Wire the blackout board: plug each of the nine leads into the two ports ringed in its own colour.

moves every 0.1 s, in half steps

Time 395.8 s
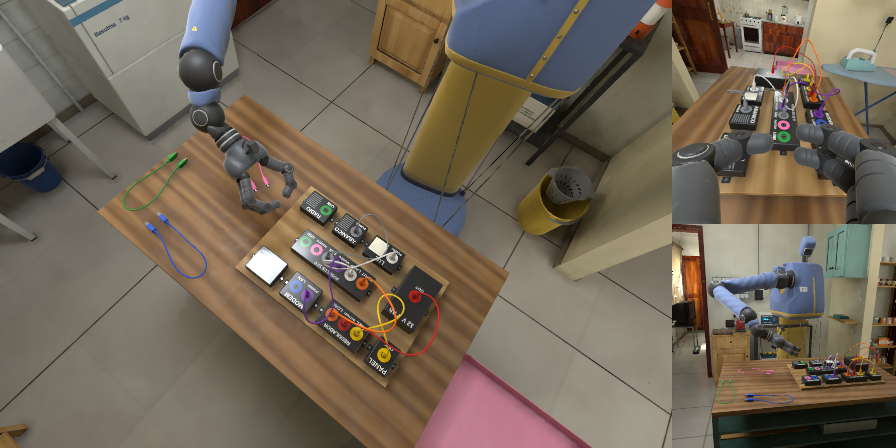C565 R477693353565549442436494423024t500476659i515523660m485523660e449609507

R360496498521516517500e493486466
R362496496523516517500e493480456
R364496497523516517500
R364498497525516517500
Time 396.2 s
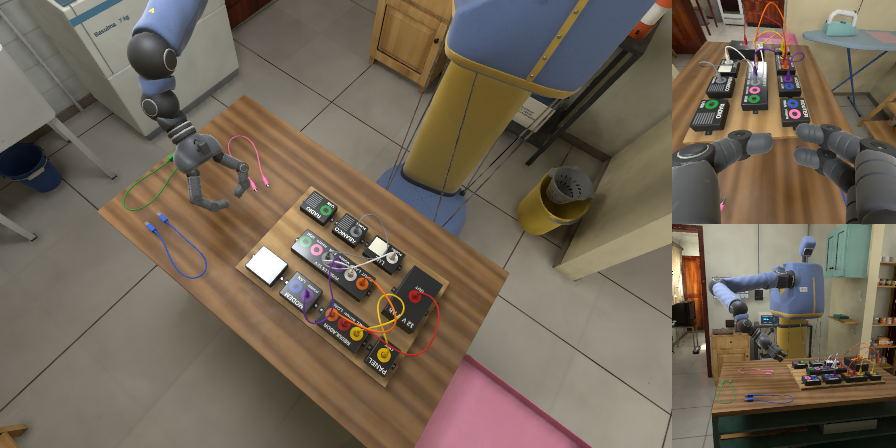C565 R446693353553564444428499430024t500476659i515523660m485523660e448605500

R360498498529516520500
R364498495531516521500
R362496494534518521500e500476378
R370498496538518524500e504464362
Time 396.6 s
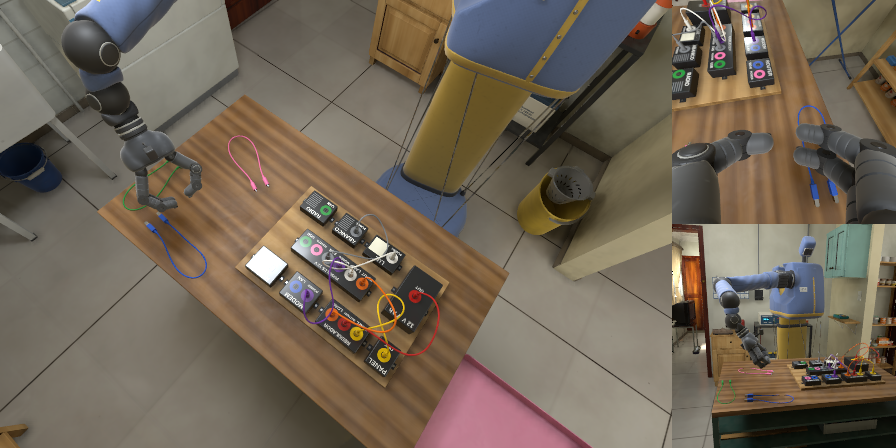C565 R419694352540578452422502438024t500476659i515523660m485523660e447602481

R378496496540516526500
R395498497539514528500
R417502497539512528500e530470343
R435510499540510526500e543468337
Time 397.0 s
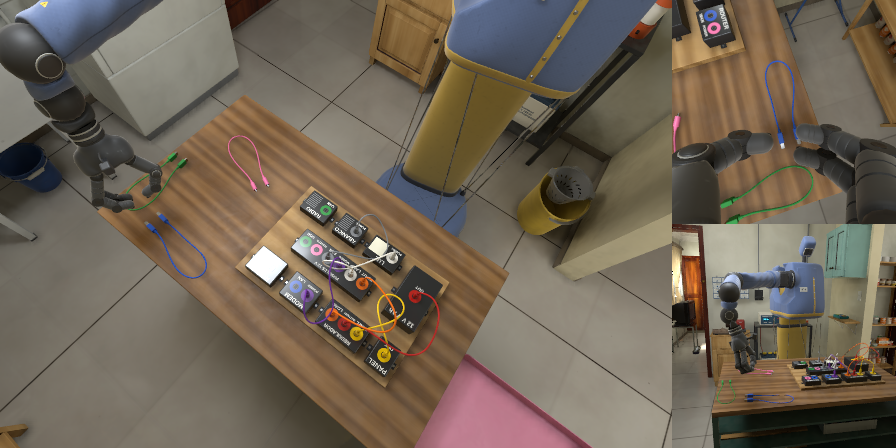C565 R391695353520595475414504449024t500476659i515523660m485523660e450594454

R454516497536508524500e549478341
R474530497534506523500e552500354
R488540500534504521500e564522354
R496550499533504519500e577542352
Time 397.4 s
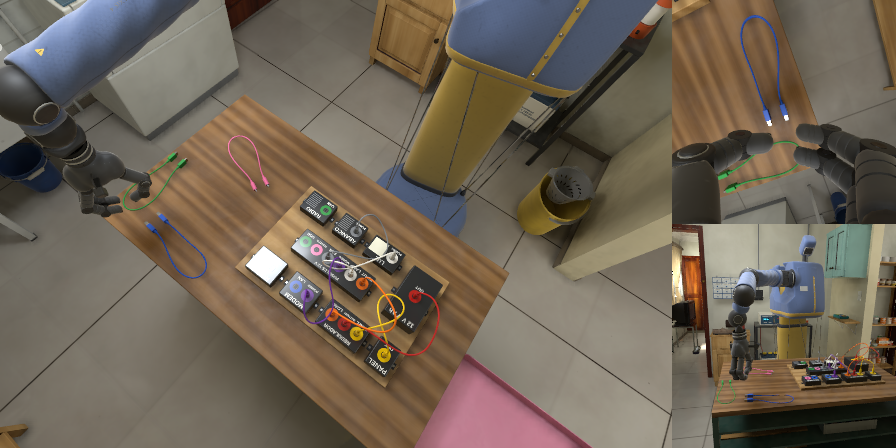C565 R383702353506600498411504454024t500476659i515523660m485523660e459590427

R502560498531506521500e577568363
R506568499529506520500e585584374
R510564502521504517500e570582406
R510544500512502511500e551566439
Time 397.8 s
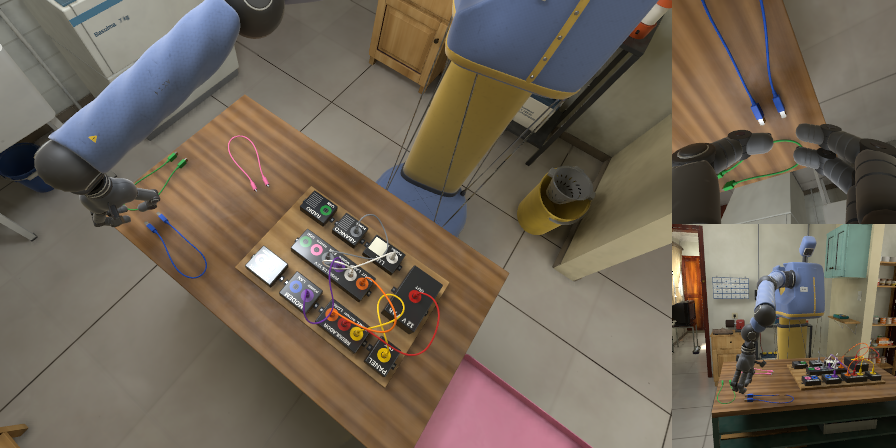C565 R381715353495598517409502458024t500476659i515523660m485523660e472601406

R509522506505502507500e531550468
R511508508e516534481
Re511524488
hold
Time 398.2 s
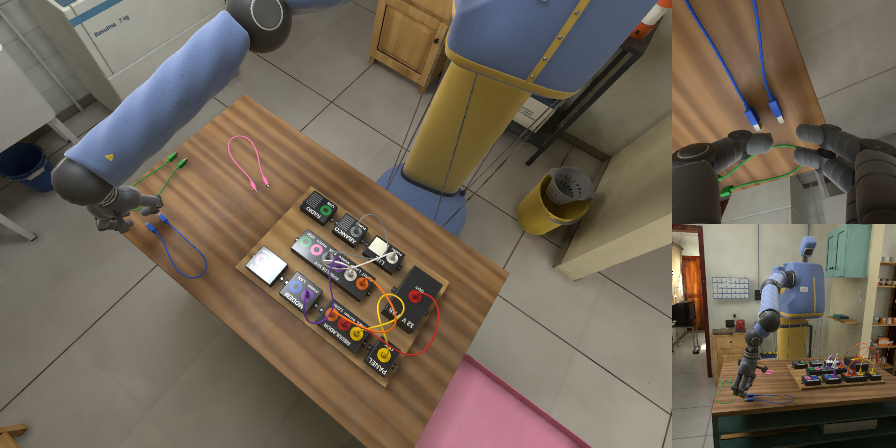C565 R381719352492598519409501459024t500476659i515523660m485523660e474605403

hold
R518506502500498500500
R527514495e516530483
R539518490500496502500e508524491
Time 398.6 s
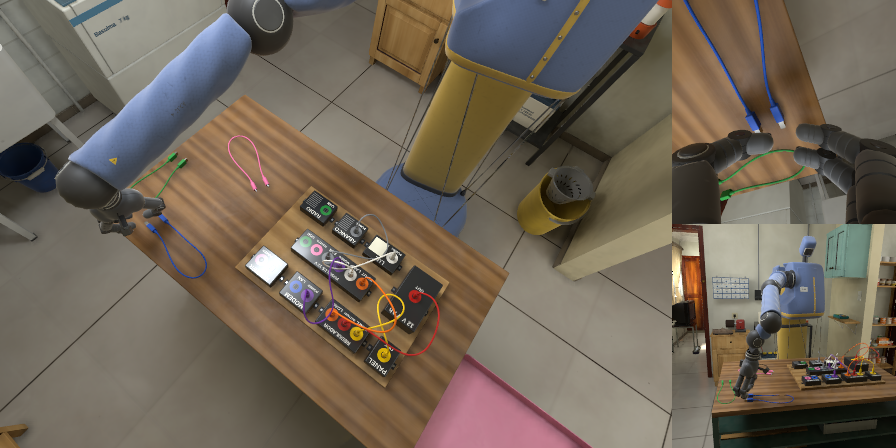C565 R383720351492598519409501458024t500476659i515523660m485523660e475606402

R544518486500496502500e500512500
R538516492500496500500
R532518494
R519516498
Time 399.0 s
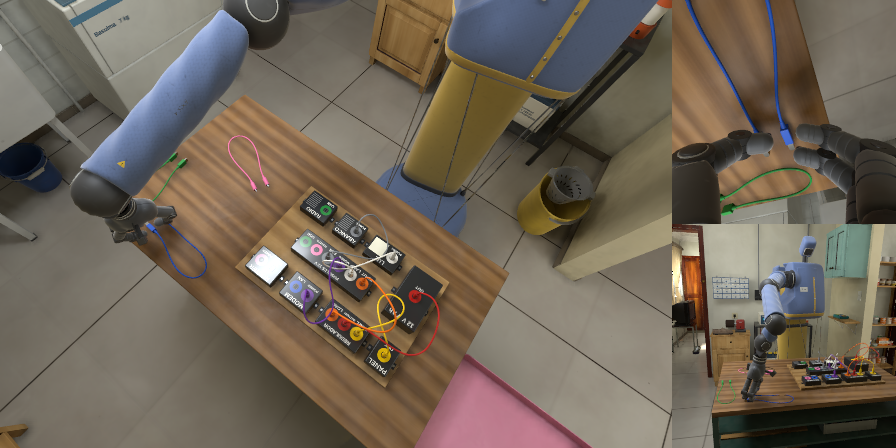C565 R389725347491598519410500456024t500476659i515523660m485523660e473605405

R513520505
R509516508
R507510507
R509508506
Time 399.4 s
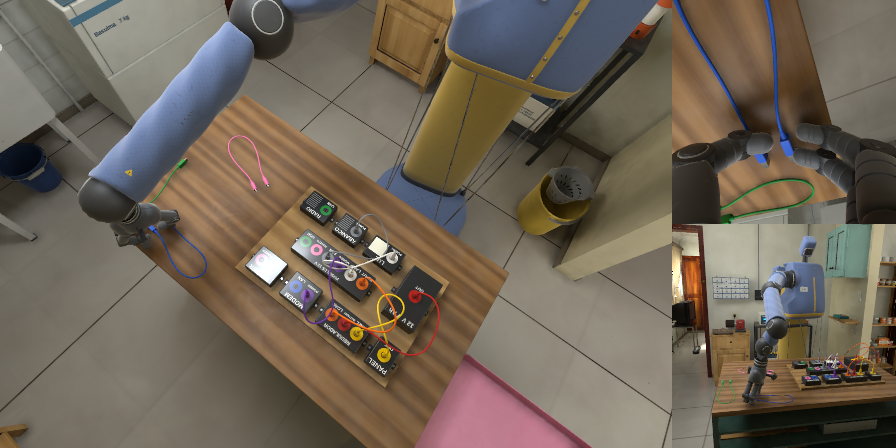C565 R390729347491598519410500456024t500476659i515523660m485522658e475609403

R511508508m500501502
hold
hold
Rt500504500i500497501m500496500
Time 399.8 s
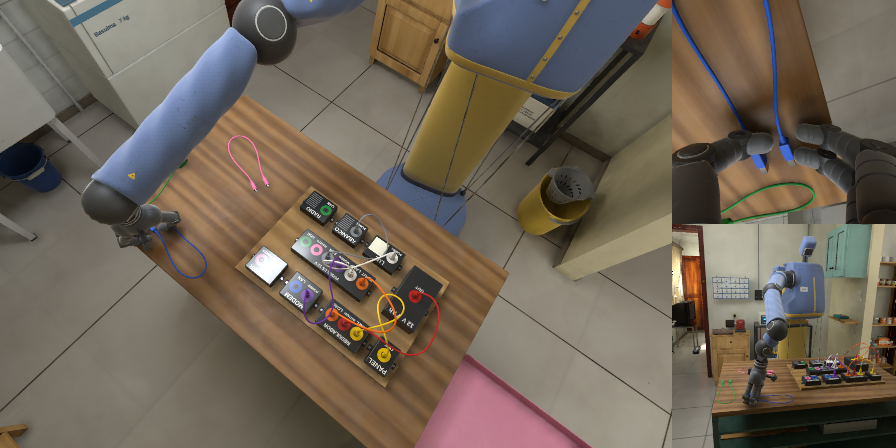C565 R390730346491598519410500456024t500476659i515522659m485523660e476610402

Rt500505500i500496501m500495500
Rm500495500
Rt500504500i500496501m500495500
Rt500503500i500496501m500495500
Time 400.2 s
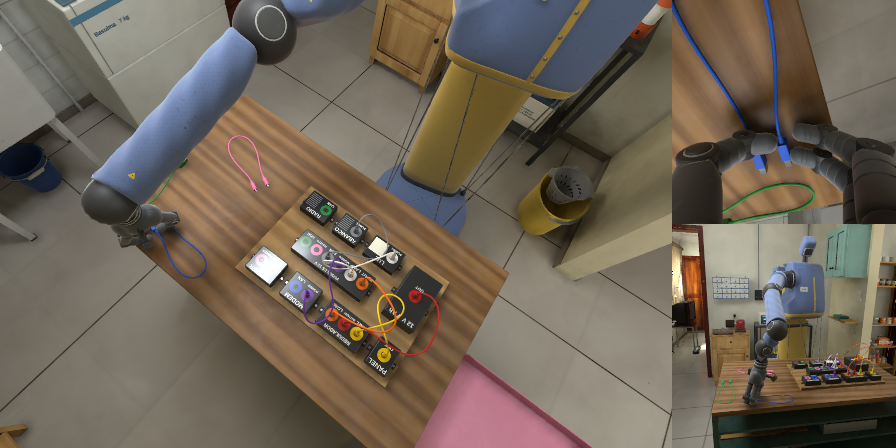C565 R390730346491598519410500456014t500481659i515518659m485518660e476610402

R510498510t500503500i500496501m500494500
Rt500498500i500496501m500499500
Ri500496501
Ri500496501m500501499
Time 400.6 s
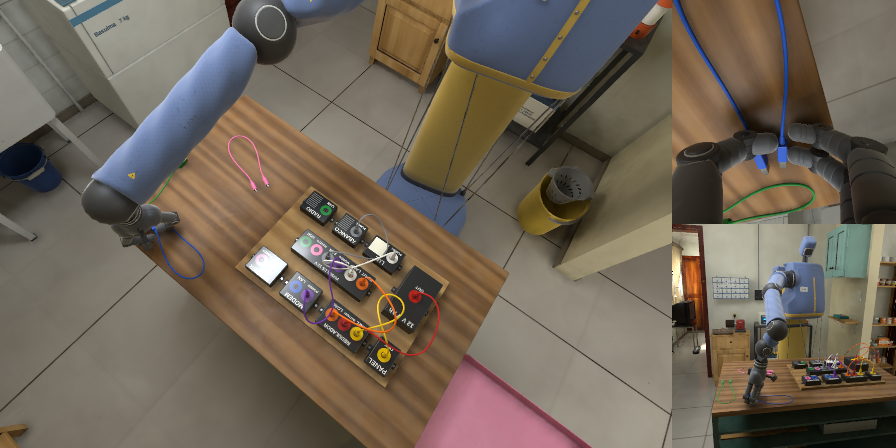C565 R390730347491598519410500456011t500481659i515513659m485515661e476610402

R508500510i500496501
Ri500496501
R511498508i500497501
Ri500497501
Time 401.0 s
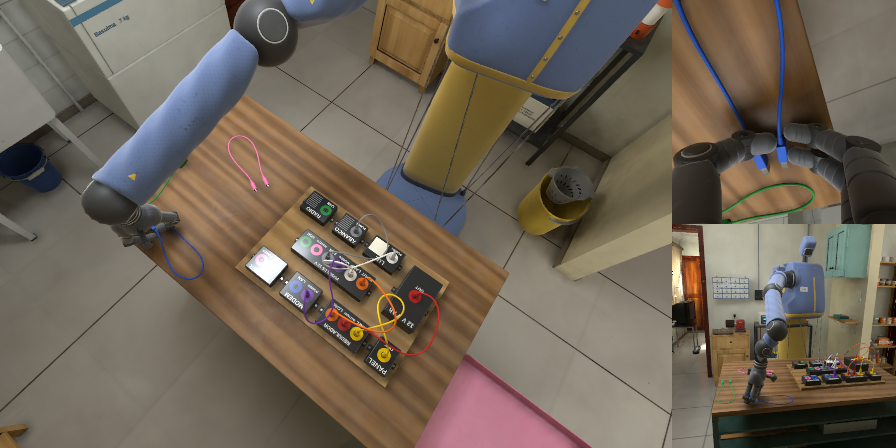C565 R389731346491598518410500456010t500480659i515508659m485516660e477611401

Ri500497501
Ri500497501
Ri500497502
Ri500497501
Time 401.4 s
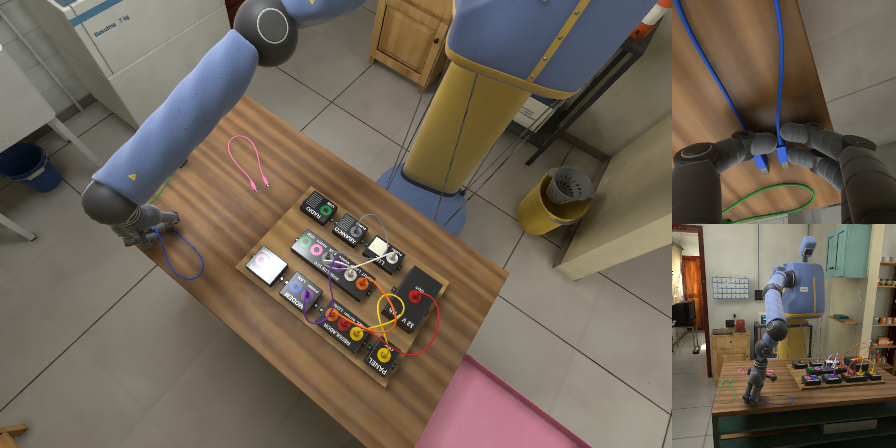C565 R389731346491598518410500456008t500480659i515505659m485516660e477611401

Rt500509497i500497499m500495498
R512500511t500516492i500493495m500489494
Rt500520488i500488492m500484492
Rt500518489
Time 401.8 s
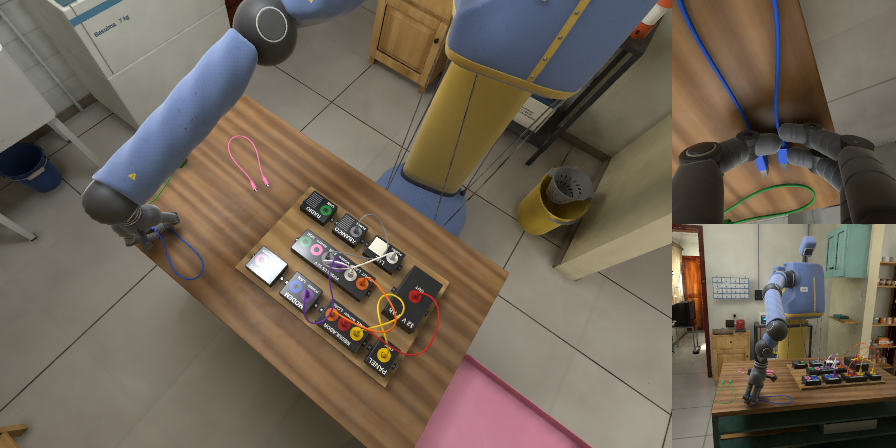C565 R390731347491598519410500456001t500485658i515503658m485514659e476611402

hold
Ri500488493m500484492
Rt500518489
Ri500487493
hold
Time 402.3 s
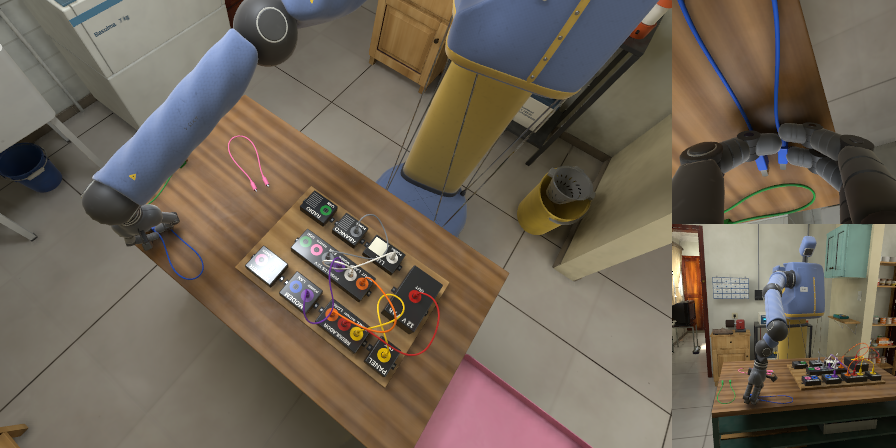C565 R390731347491598519410500456000t500486658i515503658m485514660e477611402

hold
R509494506
hold
R509494506
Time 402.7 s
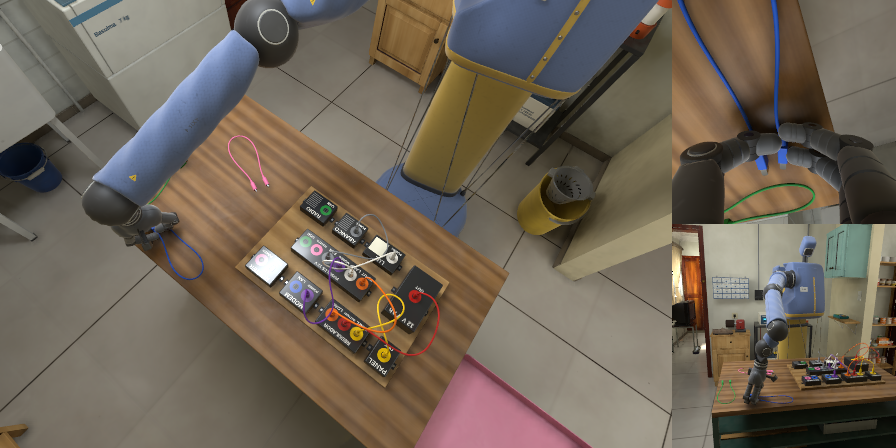C565 R390731346491598519410500456000t500486658i515503658m485514660e477611401

Rt500518488i500486492m500483491
Ri500487492
R510496510t500513491i500493495m500489493
R510498512t500500498i500508500m500501498
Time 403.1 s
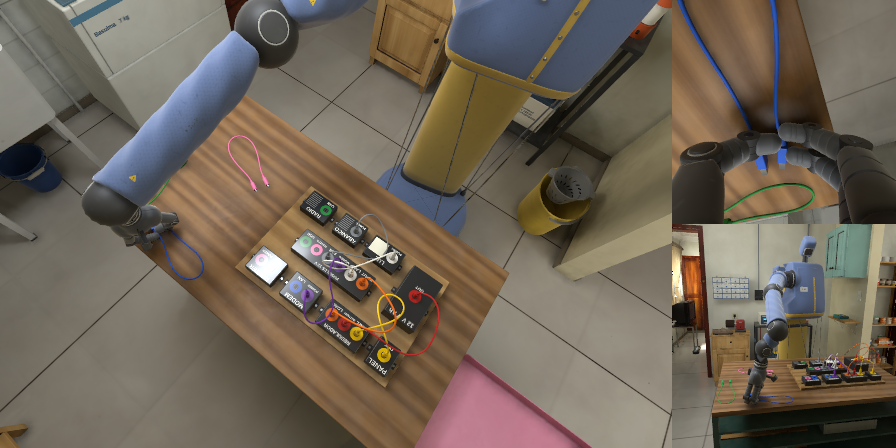C565 R390730346491598519410500456000t500485659i515503659m485513660e477611401

Rt500491500i500519502m500510500
R508498510t500488500i500521501m500511500
Rt500488501i500520502m500511501
Rt500495500i500516502m500505500
